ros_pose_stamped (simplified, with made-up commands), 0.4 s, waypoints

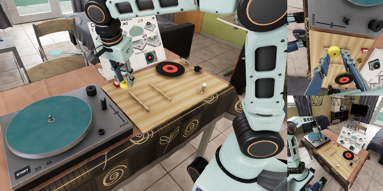R 472 105 200, 7 -29 -95, 97 25 0, 35. Base. Camera 39 476 583, 52 -58 -63, -73 -69 2
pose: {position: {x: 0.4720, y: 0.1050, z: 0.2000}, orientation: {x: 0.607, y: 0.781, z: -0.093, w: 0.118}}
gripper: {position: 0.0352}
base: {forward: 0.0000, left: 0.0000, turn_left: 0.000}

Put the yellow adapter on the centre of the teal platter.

pose: {position: {x: 0.5257, y: 0.2312, z: 0.2125}, orientation: {x: 0.426, y: 0.889, z: -0.060, w: 0.158}}
gripper: {position: 0.0000}
base: {forward: 0.0000, left: -0.0001, turn_left: 0.000}
